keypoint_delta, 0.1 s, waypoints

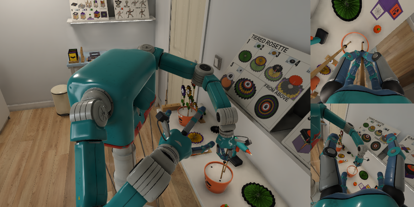R 99 376 481, 51 7 86, 79 37 -49, 126, tips 0 -73 123, 72 0 123, 0 72 123, -72 0 123. L 321 709 703, 13 99 -8, 23 -11 -97, 1, tips 0 7 123, 7 0 123, 0 -7 123, -7 0 123. Base. Camera 953, 1 52 85, 100 -1 0

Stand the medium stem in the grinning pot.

R500500500 L497510496498501505500500497t500490494i488500492m500514492r512500492 B500500500
